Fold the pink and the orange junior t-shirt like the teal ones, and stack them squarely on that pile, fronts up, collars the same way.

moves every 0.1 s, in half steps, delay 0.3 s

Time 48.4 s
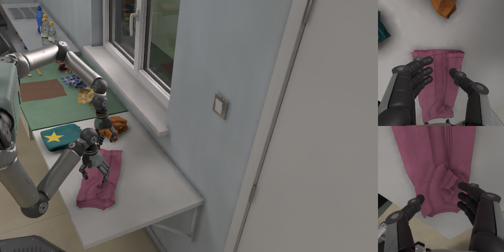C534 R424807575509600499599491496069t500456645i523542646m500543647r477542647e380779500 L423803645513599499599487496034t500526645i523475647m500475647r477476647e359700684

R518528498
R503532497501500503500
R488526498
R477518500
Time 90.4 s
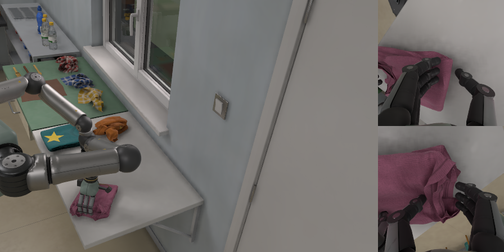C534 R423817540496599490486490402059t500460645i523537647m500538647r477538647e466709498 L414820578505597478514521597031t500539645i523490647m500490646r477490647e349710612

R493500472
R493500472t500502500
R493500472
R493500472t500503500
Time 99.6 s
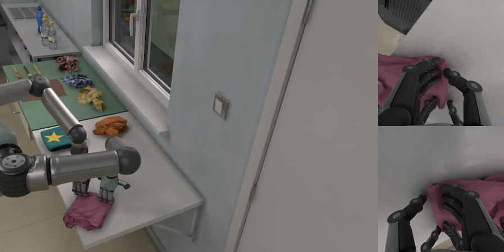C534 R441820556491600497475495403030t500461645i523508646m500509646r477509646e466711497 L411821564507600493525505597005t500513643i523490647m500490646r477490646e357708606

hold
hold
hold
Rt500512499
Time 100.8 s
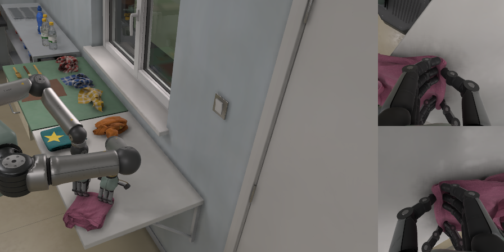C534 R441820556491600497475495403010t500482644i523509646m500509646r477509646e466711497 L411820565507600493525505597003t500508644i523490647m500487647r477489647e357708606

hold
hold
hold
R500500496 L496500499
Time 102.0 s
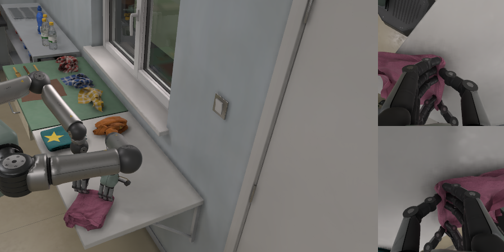C534 R441814557491600499474496403005t500493643i523511648m500515648r477512647e467709496 L412814565506600496526503597002t500504642i523490647m500485648r477489647e356704606

R500456506510500497500 L500456506510500497500
R500456506510500497500 L500458506510500497500e501462492
R500456506510500497500 L500456506510500497500
R500456506509500499500 L498456506510500497500
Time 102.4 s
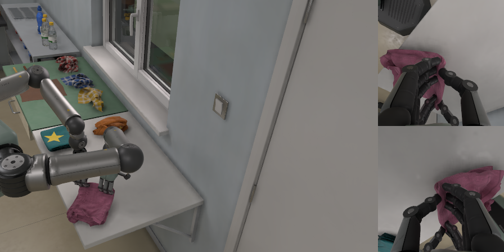C534 R441806558493600505474503403005t500493643i523511648m500515648r477512647e468704491 L412806566508600501526497597002t500504642i523490647m500485648r477489647e356697605

R498458506509500499500 L498458506510500497500
R500462506510500497500 L500464506510500497500
R498470506508500496500 L500470504509500499500
R499476504505500498500 L499476502
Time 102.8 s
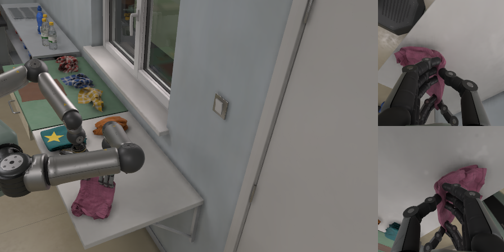C534 R442795560495599513474511404005t500493643i523511648m500515649r477512647e469700487 L413795568510599509526488596001t500504642i523490647m500485648r477489647e356689604

R497482501504500500500 L497482503504500500500
R497490501e498490499
Re499496502
hold
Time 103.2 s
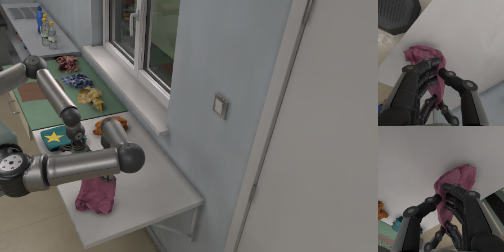C534 R442789561497598518475516405005t500493643i523511648m500516649r477512647e470697483 L413789569511598514526484595001t500504642i523490647m500485648r477489647e356684602

hold
hold
L498498499
hold
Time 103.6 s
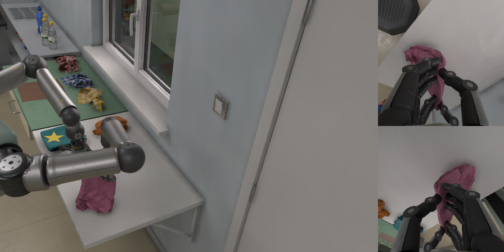C534 R442789561497598519475517405005t500493643i523511648m500516649r477512647e470696483 L413789569511598515526482595001t500504642i523490647m500485648r477489647e356683601

hold
R497494501 L496494499
R497482501e499482504 L496482499e497484501
R498466499e499466504 L497468501e497470501
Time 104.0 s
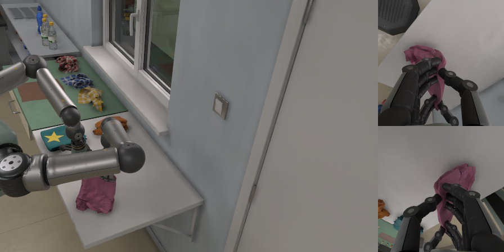C534 R442789561497598519475517405005t500493643i523511648m500516649r477512647e470696483 L413789569511598515526482595001t500504642i523490647m500485648r477489647e356683601

R496452499e499458502 L497454501e497460501
R496452499e499460502 L496450499e497458501
R498456499e499462502 L496454499e499460502
R498460499e500462504 L498460499e499462502
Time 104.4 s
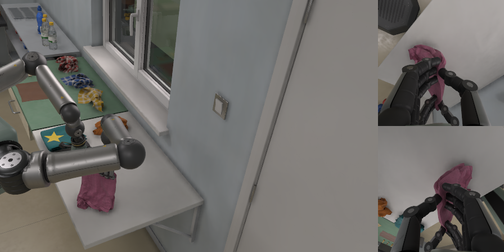C534 R442784561497598519475517405005t500493643i523511648m500516649r477512647e470692483 L413784569511598515526482595001t500504642i523490647m500485648r477489647e356680601

R496460499e500462504 L498462499e499464502
R496460500e500464504 L498460499e499464502
R496460500e500464504 L496460499e499462502
R498460499e499462504 L496460500e499460502
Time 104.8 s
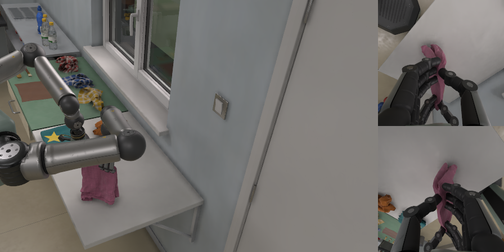C534 R442775561497598519475517405005t500493643i523511648m500516649r477512647e470683482 L413775569511598515526482595001t500504642i523490647m500485648r477489647e356671601

R498456499e499460502 L496458500e499460502
R496456499e499460504 L498458499e499462502
R496462499e500464504 L498462499e500464500
R498472499e500470506 L496472499e502470501
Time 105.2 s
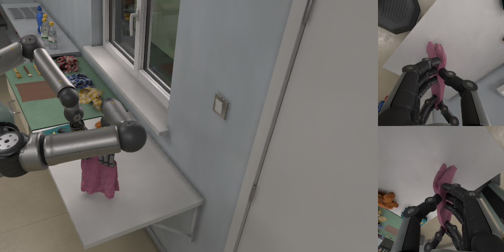C534 R442766561497598519475517405005t500493643i523511648m500516649r477512647e470674482 L413766569511598515526482595001t500504642i523490647m500485648r477489647e356662601

Re500482506 Le504484500
L497496501
L497498501
hold
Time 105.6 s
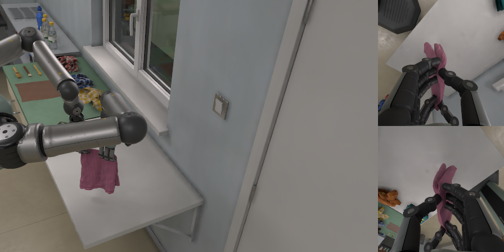C534 R442758561497598518475517405005t500493643i523511648m500516649r477512647e470666483 L413759569511598515526482595001t500504642i523490647m500485648r477489647e356654601

hold
hold
hold
hold
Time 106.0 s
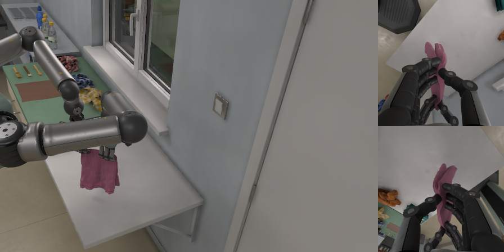C534 R443759561497598518475517405005t500493643i523511648m500516649r477512647e470666483 L413759569511598515526482595001t500504642i523490647m500485648r477489647e356653601

hold
hold
hold
hold
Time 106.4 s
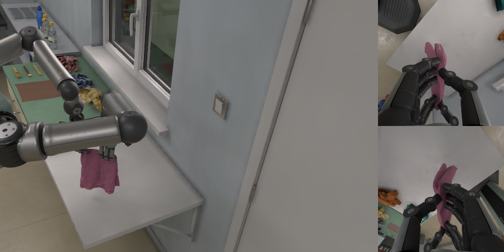C534 R442759561497598519475517405005t500493643i523511648m500516649r477512647e470666483 L413759569511598515526482595001t500504642i523490647m500485648r477489647e356653601

hold
hold
hold
hold
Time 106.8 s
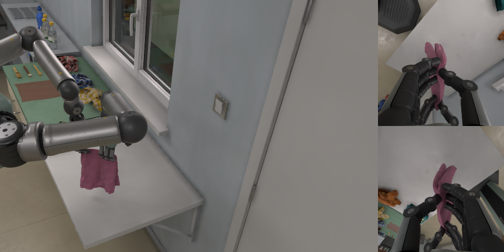C534 R442759561497598519475517405005t500493643i523511648m500516649r477512647e470666483 L413759569511598515526482595001t500504642i523490647m500485648r477489647e356653601

hold
hold
B500502499
B502508498
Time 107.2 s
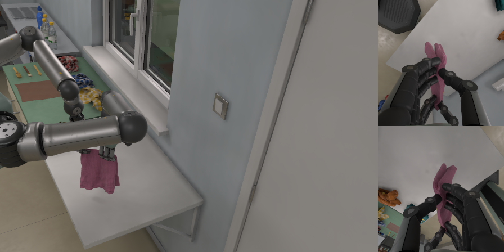C534 R442759561497598519475517405005t500493643i523511648m500516649r477512647e470666483 L413759569511598515526482595001t500504642i523490647m500485648r477489647e356653601

B504516495
B506526492
B507536490
B509544488
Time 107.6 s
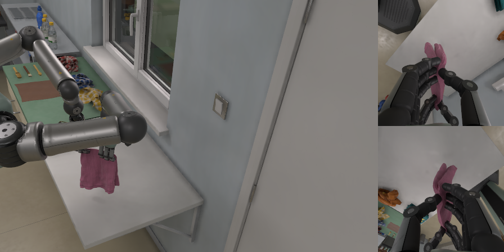C534 R442759562497598519474517405005t500493643i523511648m500516649r477512647e469666483 L413759569511598515526482595001t500504642i523490647m500485648r477489647e356653602

B511550486
B513555484
B514560482
B515564481
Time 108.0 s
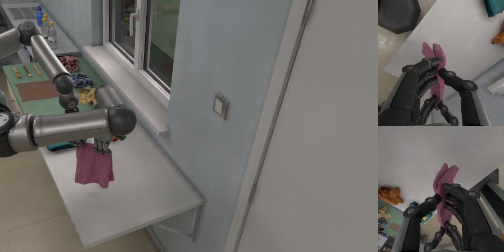C534 R434759572497598519471517406005t500493643i523511648m500516649r477512647e460665492 L405759581512598515529482594001t500504642i523490647m500485648r477489647e350653614

B515567481
B515568481
B516567480
B515565481
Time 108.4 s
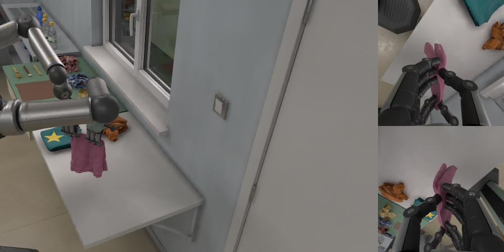C534 R423759589498598519466517408005t500493643i523511648m500516649r477512647e445666506 L394759599512598514534482592001t500504642i523490647m500485648r477489647e342653634

B514562482
B513557483
B512552484
B510546487
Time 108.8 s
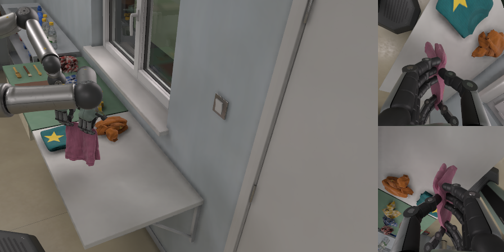C534 R411759608500598519461517410005t500493643i523511648m500516649r477512647e428666524 L383759620513598513539482590001t500504642i523490647m500485648r477489647e333653657

B508538489
B507530492
B505521494
B503512496
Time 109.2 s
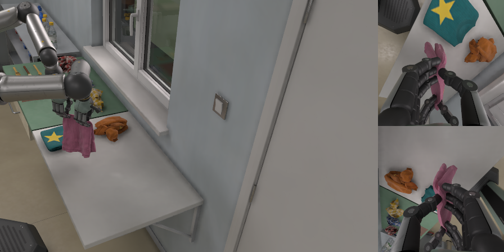C534 R404759621500598519457517411005t500493643i523511648m500516649r477512647e416666538 L377759634514598513543483589001t500504642i523490647m500485648r477489647e327653676

R500498496
hold
hold
hold
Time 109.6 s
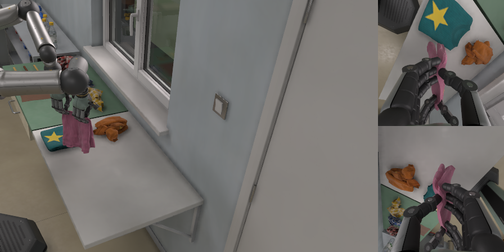C534 R400759628501598518455517412005t500493643i523511648m500516649r477512647e411666545 L373759642514598512545483588001t500504642i523490647m500485648r477489647e325653684

hold
hold
hold
hold
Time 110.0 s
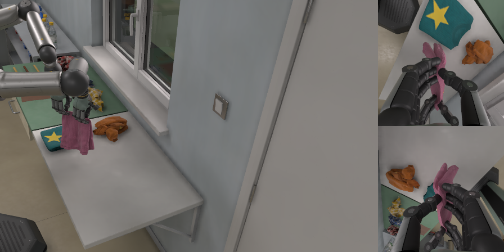C534 R401759627501598519455517412005t500493643i523511648m500516649r477512647e411665544 L374759641514598513545482588001t500504642i523490647m500485648r477489647e325653684

hold
hold
hold
hold
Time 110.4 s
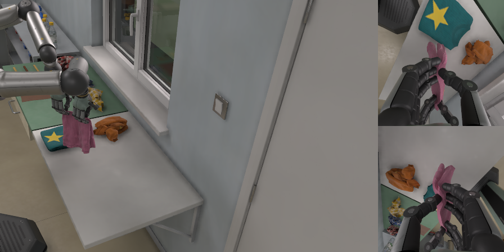C534 R401759627501598519455517412005t500493643i523511648m500516649r477512647e411665545 L374759641514598512545482588001t500504642i523490647m500485648r477489647e325653684

hold
hold
hold
hold
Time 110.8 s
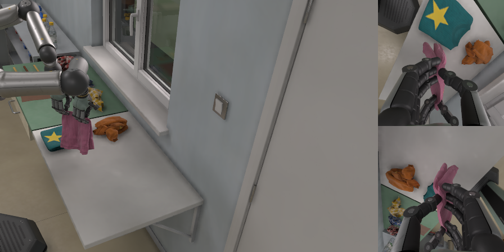C534 R401759627501598519455517412005t500493643i523511648m500516649r477512647e411665545 L374759641514598512545482588001t500504642i523490647m500485648r477489647e325653684

hold
hold
hold
hold
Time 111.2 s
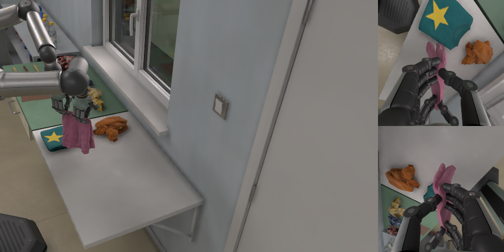C534 R401759627501598519455517412005t500493643i523511648m500516649r477512647e411665545 L374759641514598513545482588001t500504642i523490647m500485648r477489647e325653684

hold
hold
hold
hold
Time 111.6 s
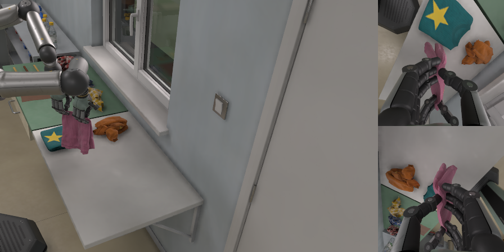C534 R401759627501598519455517412005t500493643i523511648m500516649r477512647e411665545 L374759641514598512545482588001t500504642i523490647m500485648r477489647e325653684

hold
hold
hold
hold
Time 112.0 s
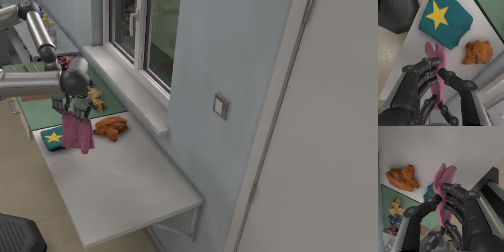C534 R401759627501598519455517412005t500493643i523511648m500516649r477512647e411665545 L374759641514598512545482588001t500504642i523490647m500485648r477489647e325653684

hold
hold
hold
hold
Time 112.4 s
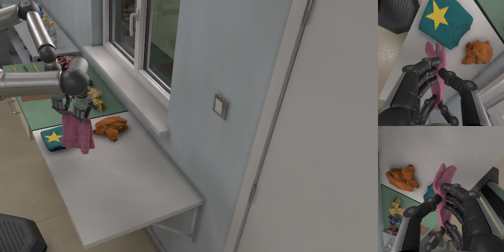C534 R401759627501598519455517412005t500493643i523511648m500516649r477512647e411665545 L374759641514598512545482588001t500504642i523490647m500485648r477489647e325653684

hold
hold
R497494503500502500500 L496494505501502498500
R495488507501504498500 L496490511501504498500
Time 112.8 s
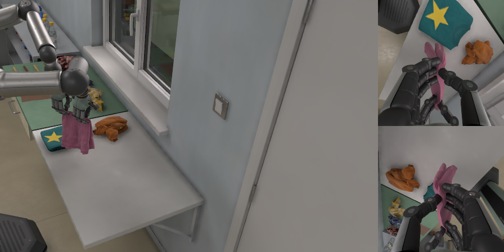C534 R401759627501598519455517412005t500493643i523511648m500516649r477512647e411665545 L374759641514598512545482588001t500504642i523490647m500485648r477489647e325653684

R493484512503508499500 L497486520501508498500
R491484518503510499500 L497482526503510499500
R489484524503512497500 L496482535503512499500
R490482528503514497500 L497482542503514497500
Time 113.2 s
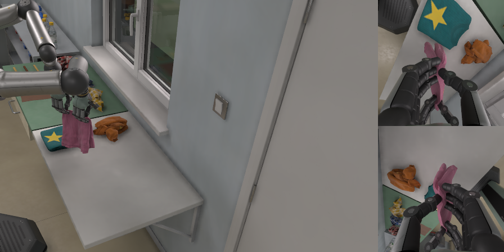C534 R401757628502598519453518413005t500493643i523511648m500516649r477512647e411665545 L374757643515598512547482587001t500504642i523490647m500485648r477489647e324652685

R490484533503514499500 L498484546503514497500
R489486534503514499500 L500488547501514496500
R489492534503514497500 L500492545501514498500
R489494534501512496500 L498496546503512499500
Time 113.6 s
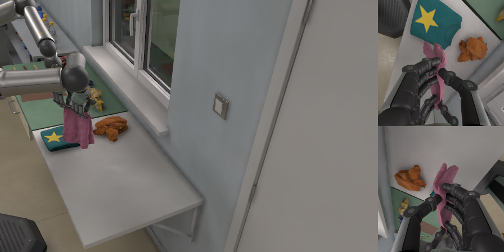C534 R399754634505598521446520419004t500493643i523511647m500516649r477512647e411664549 L374754650518598513554479581001t500503642i523490647m500485648r477489647e319650690

R489496534501512498500 L500496547503512497500
R491498535503514499500 L500498545501512496500
R491500537503512497500 L500498547501512498500
R492498538503512497500 L502498548503512499500e475498521
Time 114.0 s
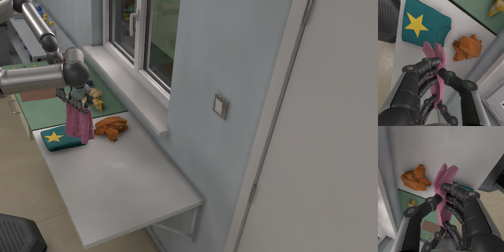C534 R398753641508597522438522424004t500493643i523511647m500516649r477512647e410663556 L374753661520597512562477575001t500503642i523490647m500485648r477489647e313648696

R492498538501512498500 L502498548503512499500e477496517
R495498537501512498500 L502498546503512499500
R494498538503510499500 L502498546501512498500
R494498538503510499500 L502498546501510498500
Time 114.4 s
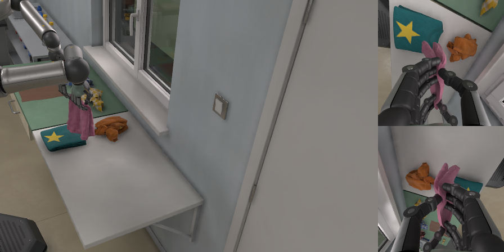C534 R397753650512597523432524431004t500494643i523511647m500516649r477512647e408663565 L375753671523597512568476569001t500503642i523490647m500485648r477489647e307648702

R492498538503512499500 L503498544501510498500
R493498536503512497500e482494542 L503498544503510499500
R495498537501510496500e482498542 L502498546503510499500
R495496537501510498500e480500544 L503498544501510496500
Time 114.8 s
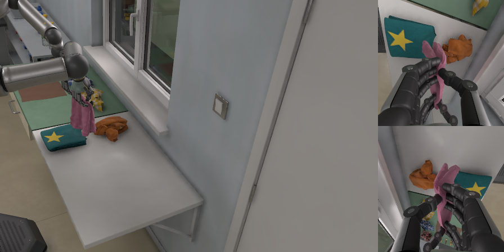C534 R396753658514596522426525437004t500494643i523511647m500516649r477512647e406664573 L376753681525596510574475563001t500503642i523490647m500485648r477489647e302648706

R495498532500510500500e482504536 L503498539501510498500
R495498526503508499500 L502498530503508499500
R498498518 L502496522503506499500
R498498510501504498500 L501498513
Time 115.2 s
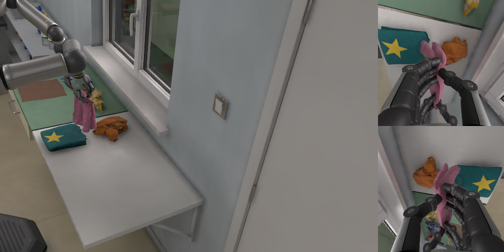C534 R395753667517596522422527444004t500494643i523511647m500516649r477512647e402663582 L377753691527596509578473557001t500503642i523490647m500485648r477489647e297649710

R499498504 L500498504
hold
hold
L499498497
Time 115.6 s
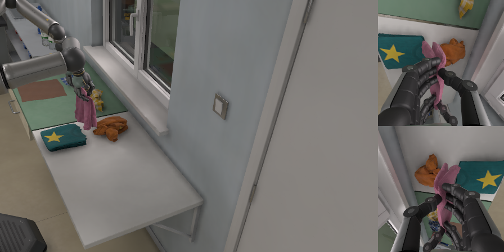C534 R395753671519596521420528447004t500494643i523511647m500516649r477512647e399664587 L378753696527596509580472553001t500503642i523490647m500485648r477489647e295650711

hold
R500498496 L500498496
R500498494
L500498496
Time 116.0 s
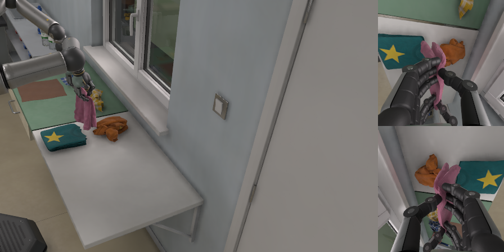C534 R395753671519596521420528447004t500494643i523511647m500516649r477512647e399664587 L378753696527596509580472553001t500503642i523490647m500485648r477489647e295650711

hold
hold
hold
hold
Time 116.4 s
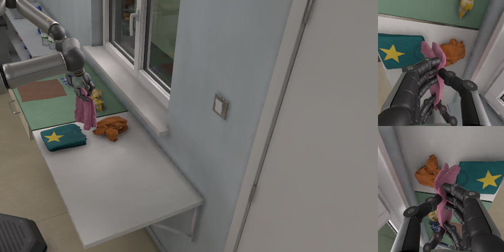C534 R395753670519596521420528447004t500494643i523511647m500516649r477512647e400664587 L378753696527596509580472553001t500503642i523490647m500485648r477489647e295650711

hold
hold
hold
hold
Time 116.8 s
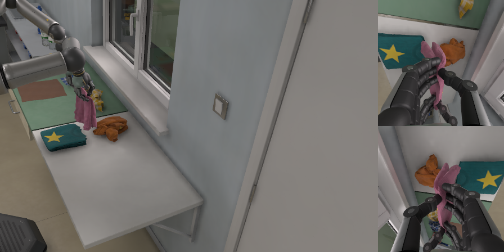C534 R395753670519596521420528447004t500494643i523511647m500516649r477512647e400664587 L378753696527596509580472553001t500503642i523490647m500485648r477489647e295650711

hold
hold
hold
hold
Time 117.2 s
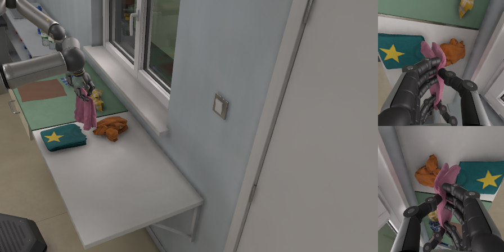C534 R395753670519596521420528447004t500494643i523511647m500516649r477512647e400664587 L378753696527596509580472553001t500503642i523490647m500485648r477489647e295650711

hold
R499502497 L499502497
R498508499 L498508499
R498516499 L498516499500502500500
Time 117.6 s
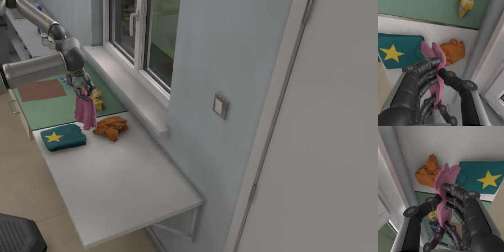C534 R395753670519596521420528447004t500494643i523511647m500516649r477512647e400664587 L378753696527596509580472553001t500503642i523490647m500485648r477489647e295650711

R498522499 L498522499
R498526499502500501500 L498528499501500498500
R496530499503500499500 L496532499
R493532495503500497500 L493532495501500498500
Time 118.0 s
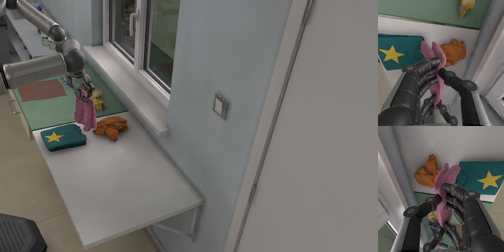C534 R395756671519596521420528447004t500494643i523511647m500516649r477512647e399665587 L378756696527596509580472553001t500503642i523490647m500485648r477489647e295651711

R488530493 L490528492501500496500e498536512
R481524487503500497500 L480524486504500495500e490534516
R475518482503500497500 L472518483504500495500
R472514479504500495500 L472514479
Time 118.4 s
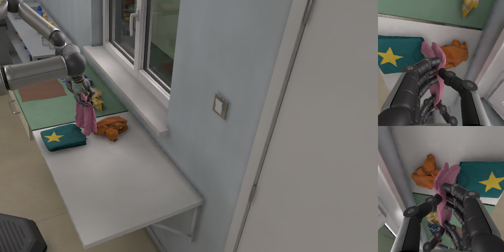C534 R394762671520595523420529447004t500494643i523511647m500516649r477512647e400669588 L377763696529595509580471553001t500503642i523490647m500485648r477489647e296655712

R470514478 L472514479501500496500
R472516479503500497500 L471514481504500495500
R473516481503500497500 L471516481504500495500
R473516481502500494500 L473518481503500497500
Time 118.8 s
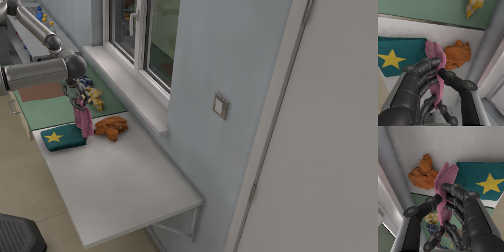C534 R389767667523594525421533448004t500494643i523511647m500516649r477512647e401672587 L372767692531594511579468552001t500503642i523490647m500485648r477489647e294660715

R473518481502500494500 L475518482503500497500
R473520480503500497500 L473518481502500494500
R475520480503500497500 L473520481502500494500
R473520481504500495500 L475520480504500495500
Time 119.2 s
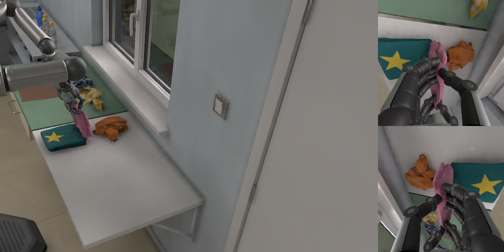C534 R383771664526593527422536448004t500494643i523511647m500516649r477512647e401674587 L366771689534593513578464551001t500503642i523490647m500485648r477489647e291662716

R475518482504500495500 L475520480503500497500
R475520480502500494500e493510514 L473520481503500497500e490538509
R475520482502500494500e490510516 L475520482504500495500e488538508
R474520484504500495500e491516512 L474520484502500494500
